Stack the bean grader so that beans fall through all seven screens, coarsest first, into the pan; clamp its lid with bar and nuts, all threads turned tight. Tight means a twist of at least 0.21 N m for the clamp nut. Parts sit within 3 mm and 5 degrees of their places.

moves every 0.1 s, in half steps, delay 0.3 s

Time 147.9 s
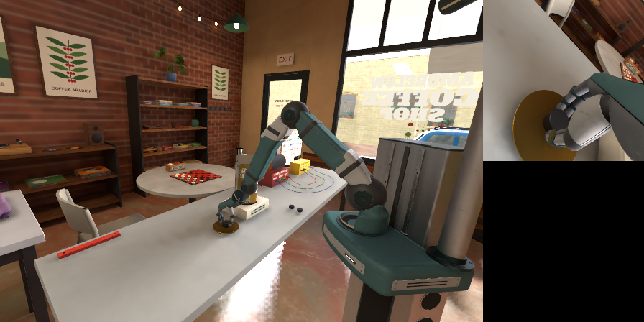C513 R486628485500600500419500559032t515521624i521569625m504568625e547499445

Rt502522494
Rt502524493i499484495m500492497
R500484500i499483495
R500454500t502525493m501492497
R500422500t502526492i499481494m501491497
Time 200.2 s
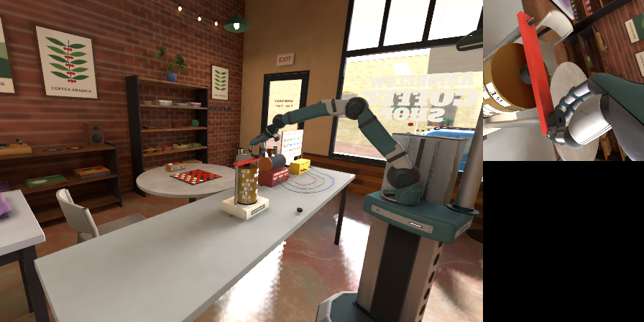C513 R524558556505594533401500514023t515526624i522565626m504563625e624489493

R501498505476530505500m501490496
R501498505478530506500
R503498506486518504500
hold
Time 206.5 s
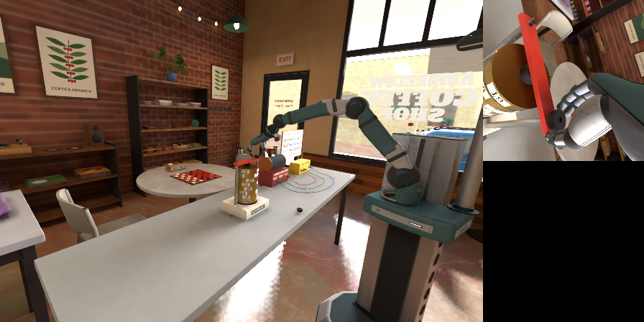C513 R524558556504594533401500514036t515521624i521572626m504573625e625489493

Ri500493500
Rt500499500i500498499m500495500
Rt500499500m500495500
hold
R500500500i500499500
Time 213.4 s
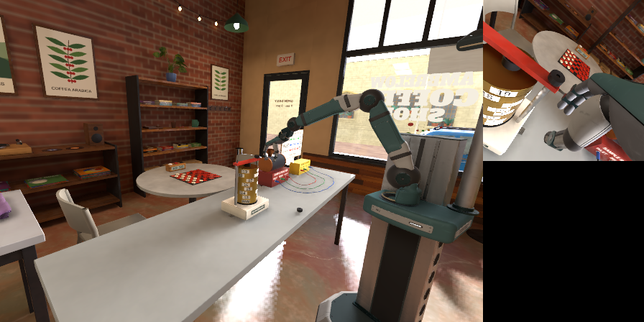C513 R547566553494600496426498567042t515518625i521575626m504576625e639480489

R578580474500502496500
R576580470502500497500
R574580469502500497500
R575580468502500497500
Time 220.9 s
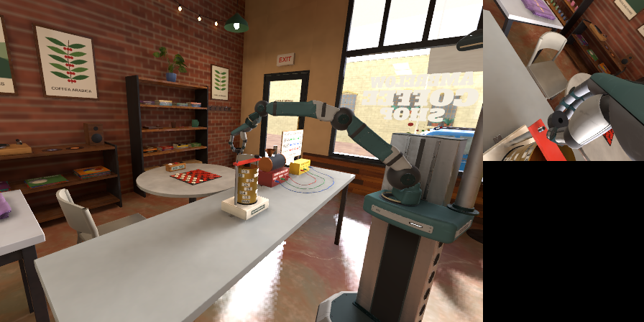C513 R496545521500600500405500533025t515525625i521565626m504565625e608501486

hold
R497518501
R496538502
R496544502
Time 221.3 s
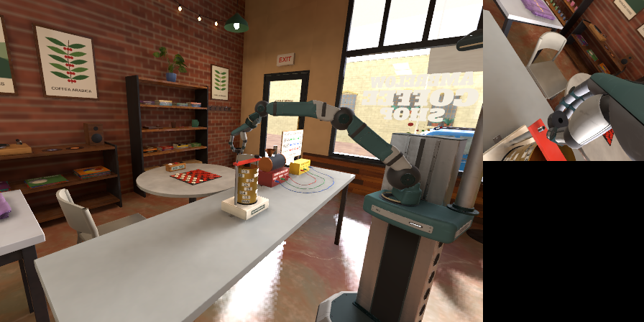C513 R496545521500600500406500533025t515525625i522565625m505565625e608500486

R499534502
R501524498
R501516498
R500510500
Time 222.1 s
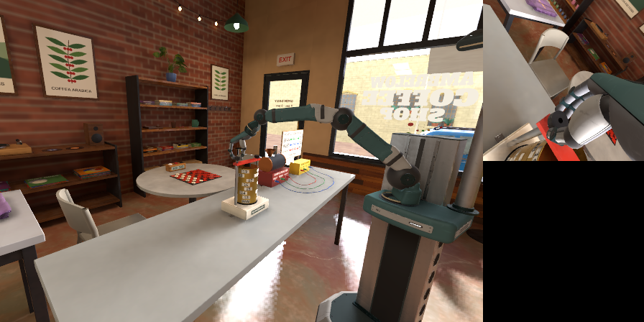C513 R496555522500600500406500533025t515525625i522565625m505565625e608501486

R500506500
R500510500
R500510500
R500506500
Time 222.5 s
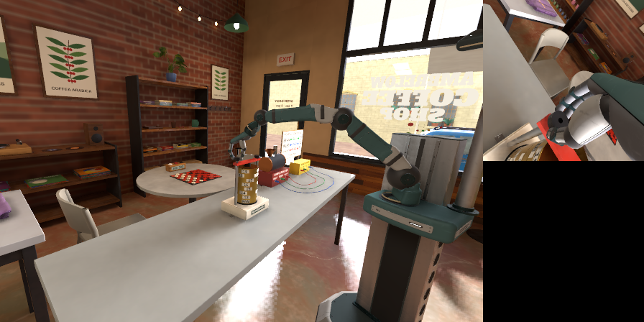C513 R496555522500600500406500533025t515525625i522565625m505565625e608501486

Rt502509498
hold
hold
Rt501504499i499497499
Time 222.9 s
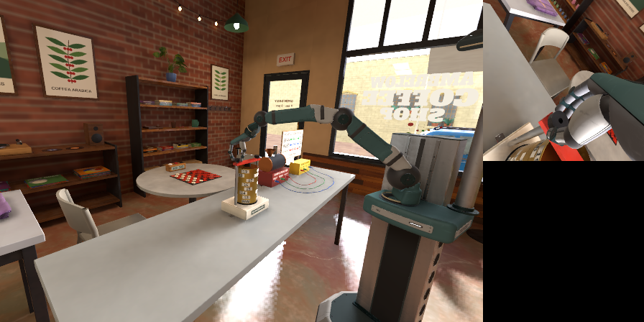C513 R496557522500600500406500533025t515524624i521565625m505565625e608501486

Rt499500500i500499500m500499500
Rt500498500i500502500m500502500
Rt500496500i500504500m500505500
Rt500496500i500505500m500506500
Rm500504500
Rt500499500i500503500m500503500
Rt501501500i500502500
R487500495500498500500
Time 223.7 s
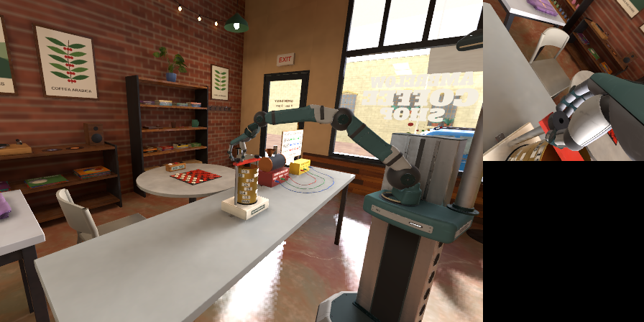C513 R496557522500600500406500533034t515520625i521569625m505570625e608501486

R462500482500496500500
R445502486500496500500t500501500
R442502508
R462502538500502500500t498506499
R493502559500508500500t497505499
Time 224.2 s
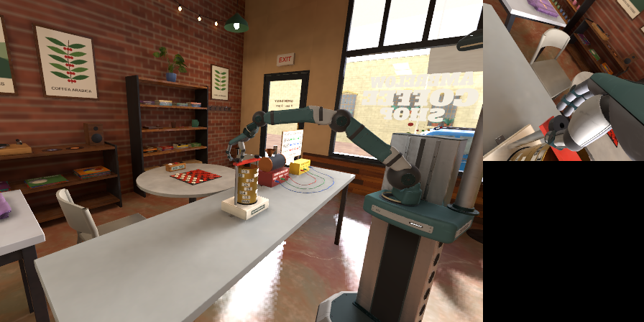C513 R491557519500600500405500531040t516516625i522572625m505572625e602508487

R524500558500508500500t495503499
R547500535500506500500t494498500
R550498497t496496501
R537498461502496501500t500497501
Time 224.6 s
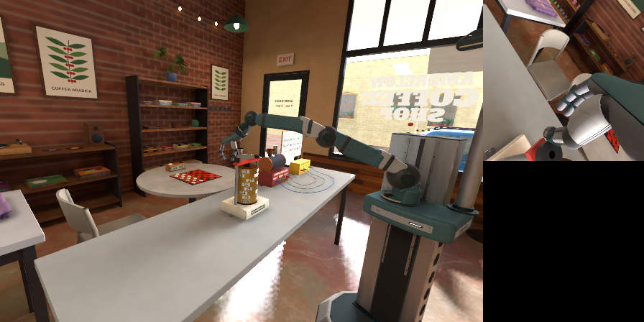C513 R486557527500600500406501534030t518526624i522572625m505572625e597520492

R512502444500492500500
R480502444500492500500t505498500
R456502460500494500500t508501500
R444502497t509507500
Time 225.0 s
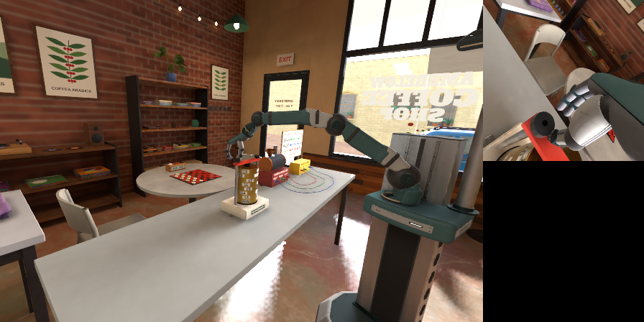C513 R494557526500600501406500534035t509522624i522572625m505572625e606504488

R454502531500502500500t505510499
R486502555500508500500t501508499
R517500559500510500500t497504499
R543500542500508500500t494499500
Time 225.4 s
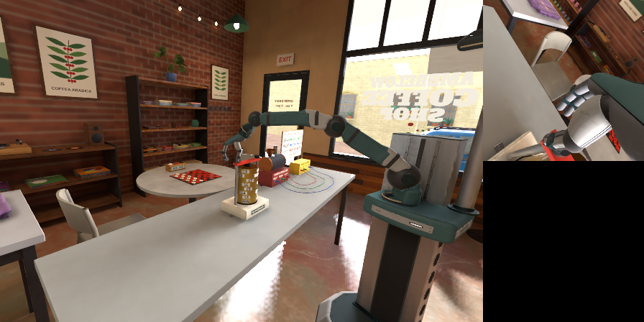C513 R487557519500600500405500530040t517517625i522572625m505572625e600512487

R551502512t493494501
R542500469502498501500t496493502
R519500444502492501500t498493501
R486500441500490500500t502494501
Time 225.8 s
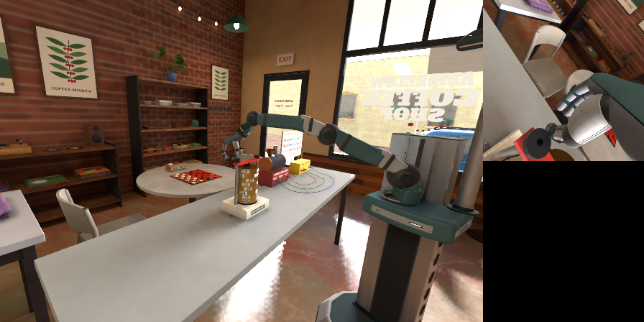C513 R489558530500600500407501536028t518529623i522572625m505572625e599516492

R459500455500492500500t507498501
R443502490t508504501
R450502526498502499500t506509500
R479502555498508499500t502509499
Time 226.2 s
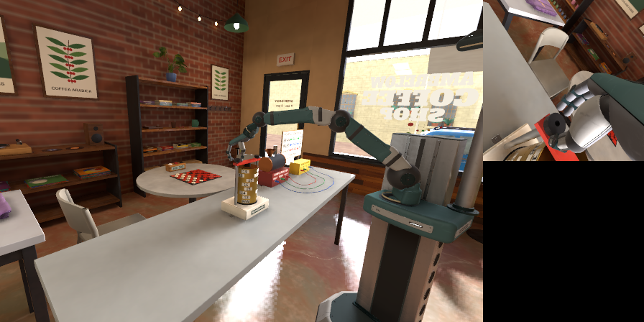C513 R493557520500600501405500531043t509513624i522572625m505572625e604506487

R513502564500510500500t498507499
R544500544502508501500t494502499
R556500512t493496500
R544498468502498501500t495494501
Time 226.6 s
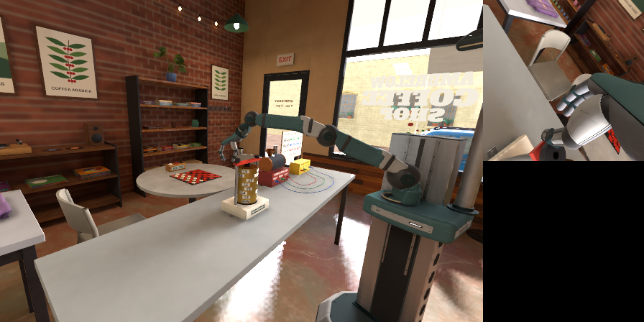C513 R485558524501600500405501532034t522522625i522572625m505572625e596521490

R519500444500494500500t498494501
R484502440500490500500t501495501
R457502454500492500500t507498501
R443502490t509504500
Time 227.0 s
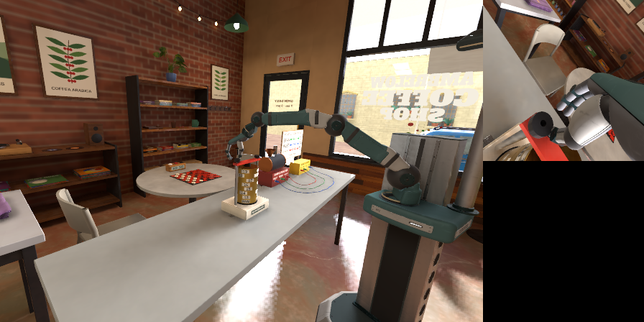C513 R494558526500600500406500535032t510524624i522572625m505572625e606504488

R449502528500502500500t506510500
R481502556500506500500t502509499
R515500562500510500500t498506499
R542500543500508500500t495501500
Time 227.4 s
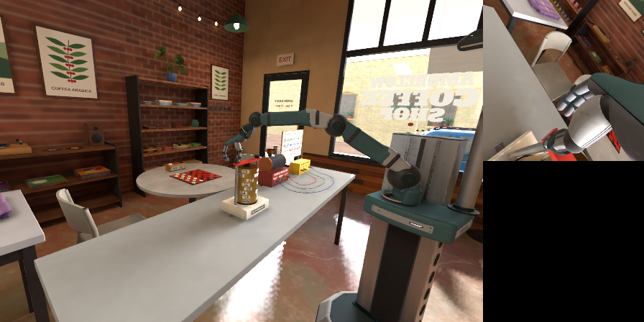C513 R488558519500600500405500530042t516514625i522572625m505572625e601510487

R556502512t493495501
R543500470500498500500t496493501
R526500448500494500500t498493501
R514500457t501494500
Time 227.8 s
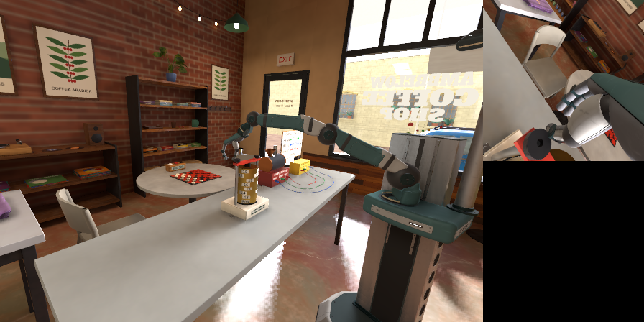C513 R488558530500600500407500535028t518528623i522572625m505572625e599516492

R513498478t505497500
Rt505500500
R503500502t502501500
Rt501502500
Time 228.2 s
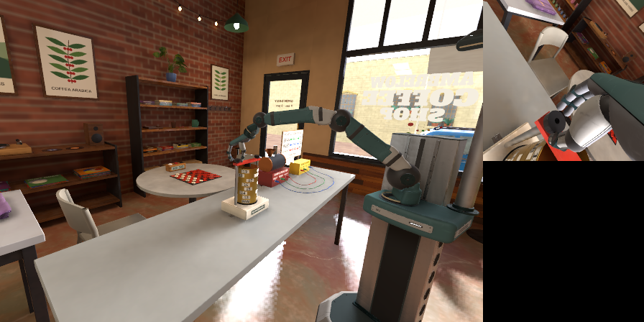C513 R495558523500600500406500533037t511519624i522572625m505572625e607502487

hold
R502500501
hold
hold
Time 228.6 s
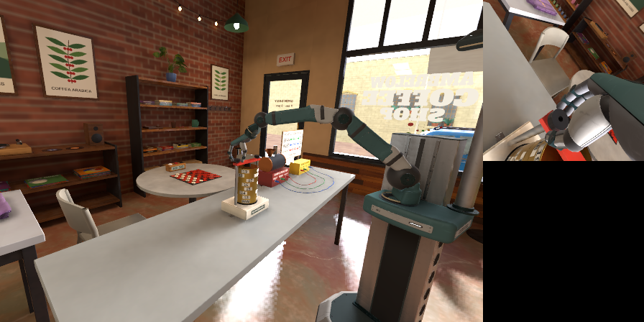C513 R496558522500600500406500533036t515520624i522572625m505572625e608501487

R495498497
R471498485500496500500
R449498477500494500500
R439500494
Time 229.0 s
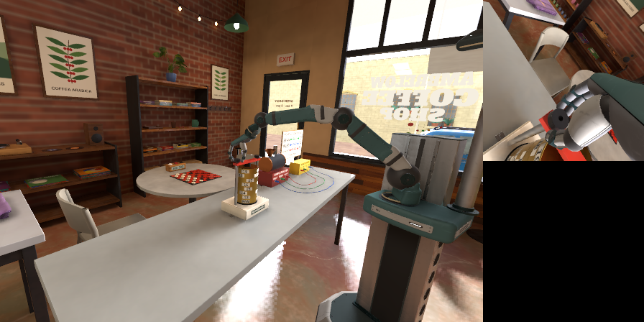C513 R496558522500600500406500533036t515521624i522572625m505572625e608501487

R446500524500500500500t500507500
R478502552500506500500t498507500
R510502562500508500500t495506500
R539500544502508501500
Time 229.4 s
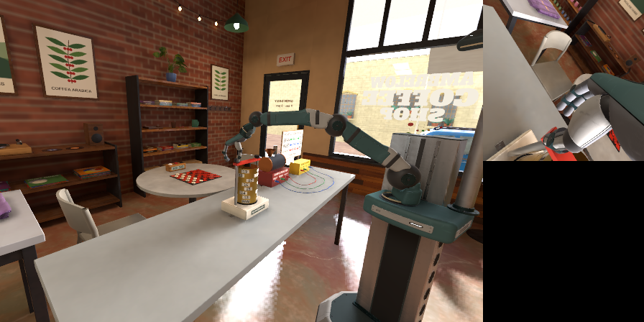C513 R487557520500600500405500531039t517517625i522572625m505572625e598516488

R554500515t494496500
R544498473502498501500t499496500
R521500445500494500500
R488502442500492500500t503497500
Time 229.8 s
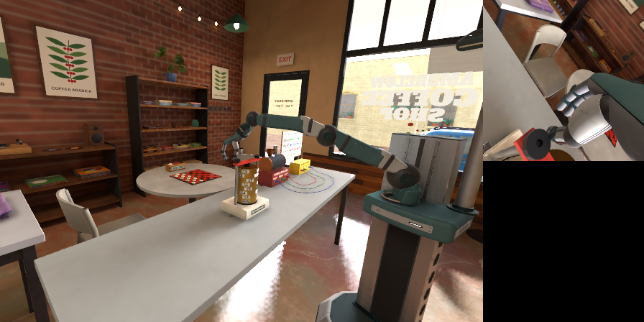C513 R490558530500600500407500536032t515525624i522572625m505572625e602510491

R461500452500492500500t508499500
R445502486t510505500
R446504524500502500500t506510500
R478504552500506500500t502508500
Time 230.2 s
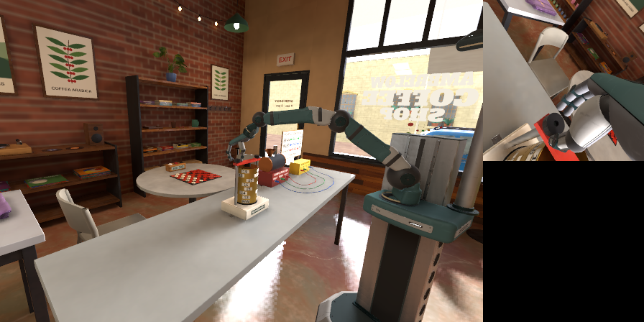C513 R494558522500600500405500532040t508516624i522572625m505572625e606504487

R510500562500510500500t498505500
R539498544500508500500t495500500
R554502518t493496500
R546500474500498500500t496494500
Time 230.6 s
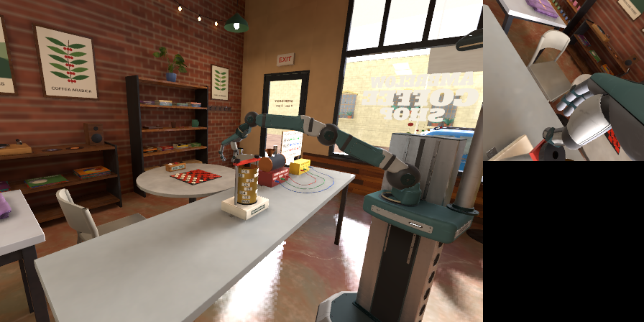C513 R485558525500600500405500533031t522526624i522572625m505572625e597520491

R524500444500494500500t498493500
R487500439500492500500t501494501
R461500452500492500500t506497501
R445502486t508504501
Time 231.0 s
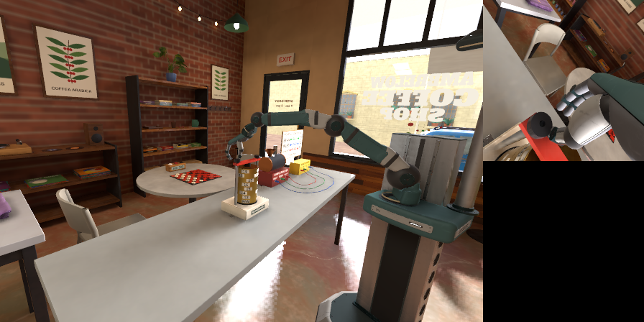C513 R494558527500600500406500535032t511524623i522572625m505572625e606504488

R447502522500500500500t506509500
R477502551500506500500t502509499
R509502563500510500500t498508499
R540500547500508500500t495504499
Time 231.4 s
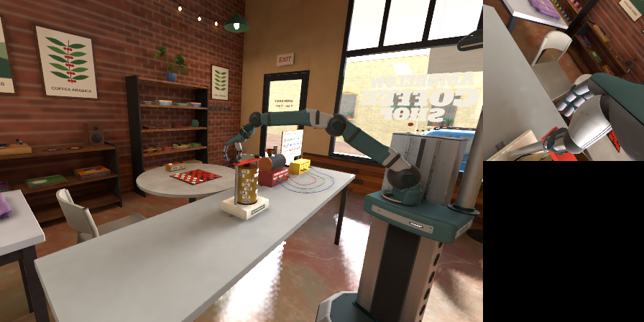C513 R487558520500600500405500530042t517515625i522572625m505572625e598516488

R554502518500504500500t493497500
R546498474502498501500t495495501
R523500446500494500500t497494501
R487502439500492500500t500494501
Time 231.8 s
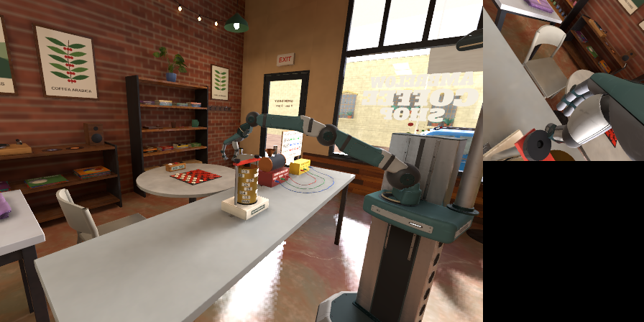C513 R488558530501600500406501535028t519528623i522572625m505572625e599517492

R464502446500492500500t506496501
R465502468500494500500t510503501
Rt508509500
Rt503506500
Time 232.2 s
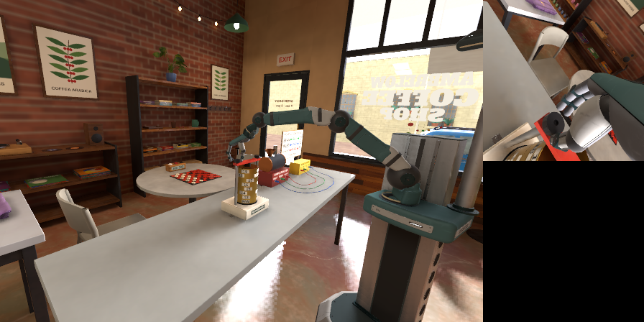C513 R494558522500600500405500532040t506517624i522572625m505572625e606504487

R501496498t500503500
R500500500
R499500502
hold
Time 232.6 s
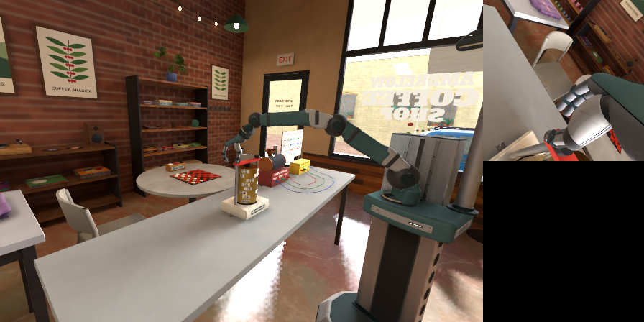C513 R490558518500600500405500530035t517521625i522572625m505572625e603508486

R499498502
hold
hold
Rt499500499
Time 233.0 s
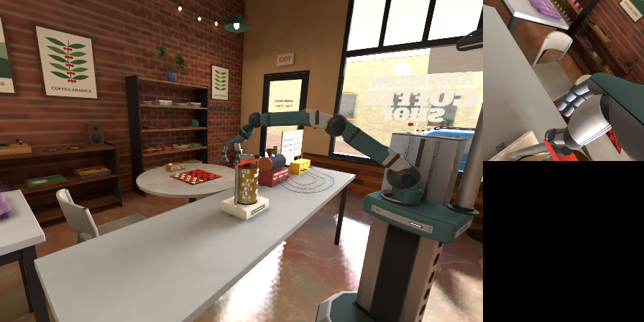C513 R489558518500600500405500530035t516522625i522572625m505572625e603508486

hold
R488500509t498500499
R468500523500502500500
R470502543500504500500
R496504562500508500500t496501500
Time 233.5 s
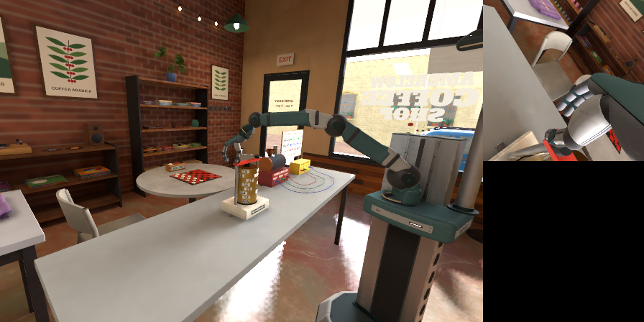C513 R489558519500600500405500530035t516521624i522572625m505572625e601510487

R527500556500508500500t494499500
R552500530500506500500t493495501
R550496490t497496501
R534498455500496500500t501499500
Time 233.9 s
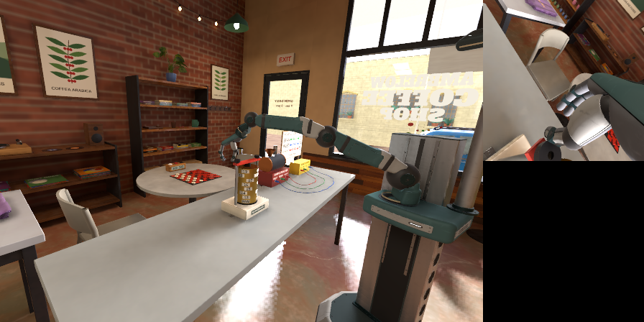C513 R485558526500600500406500533031t519525623i522572625m505572625e596521491

R504500442500492500500
R474500445500490500500t505501500
R451500469t508504500
R441502505t508510500
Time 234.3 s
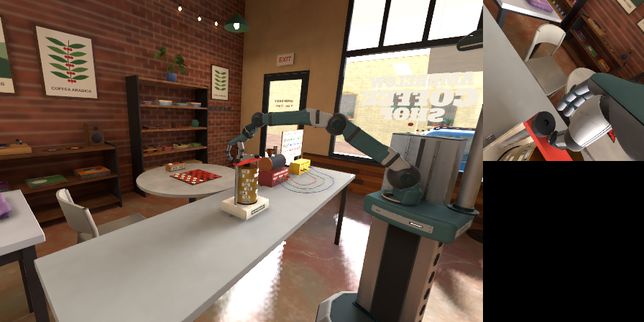C513 R494558525500600500406500534037t509519624i522572625m505572625e606504488

R460502539500504500500t504512499
R494502561500508500500t500508499
R526498555500510500500t498504500
R549500531t496499501
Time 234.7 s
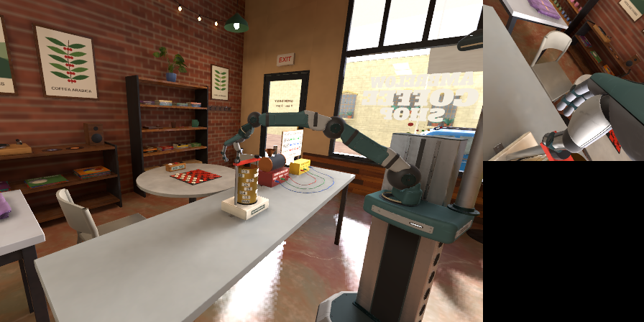C513 R487558520500600500405500530039t518517625i522572625m505572625e599513488

R551498493t496497501
R536498459502496501500t497495501
R521500449505488499500t500493501
R513498461512478495500t505491501
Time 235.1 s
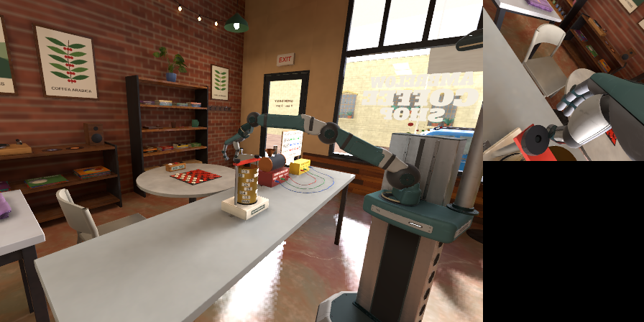C513 R491558530501600500407501536029t517528624i522572625m505572625e603509490

R511496477519472495500t510493501
R504498493522470494500t507498500
R501500498522470494500t502500500
R500500496523470497500t499502500
